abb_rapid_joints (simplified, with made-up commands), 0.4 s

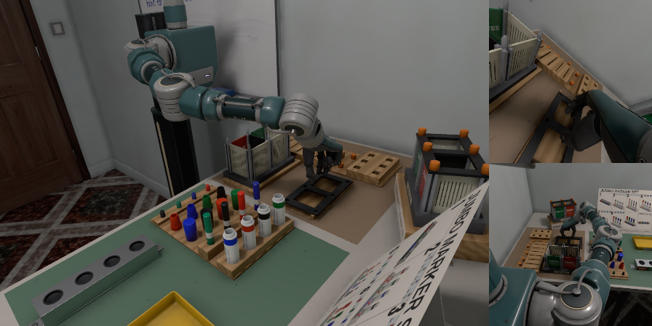R joints 80 21 -78 40 114 -78 -78, 675 -86 64, 1 0 -100, -3 100 0, 33, tips 15 23 125, 24 71 126, 7 71 125, -10 41 66, -21 39 59. Torso joints 649. Base. Camera 1064 -718 490, -64 62 -46, 72 69 -8
MoveAbsJ [80.0,21.0,-78.5,39.7,114.1,-78.2,-78.5], v10, fine, tool0;
g_MoveTo 32.6;
Set_thumb [15.2,23.1,124.5];
Set_index [24.1,70.5,125.7];
Set_middle [6.6,70.7,125.4];
Set_ring [-10.4,40.5,65.7];
Set_little [-21.2,39.1,59.5];
Set_torso [649.4];
Set_base [0.0,0.0,0.0];

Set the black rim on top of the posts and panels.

MoveAbsJ [79.9,21.3,-78.5,40.4,114.1,-78.1,-78.2], v30, fine, tool0;
g_MoveTo 32.4;
Set_thumb [15.4,23.1,124.5];
Set_index [24.1,70.0,125.7];
Set_middle [6.6,70.2,125.4];
Set_ring [-10.0,40.6,65.0];
Set_little [-20.8,39.0,59.6];
Set_base [7.2,2.5,0.2];
